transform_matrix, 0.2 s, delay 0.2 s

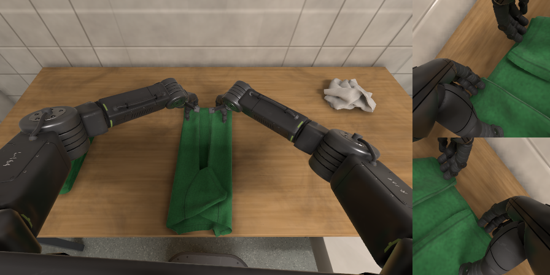R 642 -27 831, -1 0 -100, 96 28 -1, 54, tips 12 6 104, 18 73 105, 3 73 105, -11 74 102, -23 75 92. L 646 91 830, 0 0 -100, -96 28 0, 55, tips 12 -6 105, 18 -73 106, 3 -73 105, -11 -73 102, -23 -75 92. Base. Head 3 55. Camera 128 5 1409, 57 3 -82, 5 -100 0
right matrix: -0.279 0.960 -0.005 0.642 0.960 0.279 -0.003 -0.027 -0.002 -0.006 -1.000 0.831; gripper: 0.054; thumb: 0.012 0.006 0.104; index: 0.018 0.073 0.105; middle: 0.003 0.073 0.105; ring: -0.011 0.074 0.102; little: -0.023 0.075 0.092
left matrix: -0.284 -0.959 -0.001 0.646 -0.959 0.284 -0.002 0.091 0.002 0.001 -1.000 0.830; gripper: 0.055; thumb: 0.012 -0.006 0.105; index: 0.018 -0.073 0.106; middle: 0.003 -0.073 0.105; ring: -0.011 -0.073 0.102; little: -0.023 -0.075 0.092
base: 0.000 0.000 0.000
head: 0.055 0.960

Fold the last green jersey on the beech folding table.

right matrix: -0.278 0.961 -0.001 0.641 0.961 0.277 -0.003 -0.025 -0.002 -0.002 -1.000 0.827; gripper: 0.055; thumb: 0.013 0.006 0.104; ring: -0.011 0.073 0.102
left matrix: -0.282 -0.959 0.003 0.646 -0.959 0.282 0.000 0.091 -0.001 -0.003 -1.000 0.826; little: -0.023 -0.076 0.092
base: 0.000 0.000 0.001
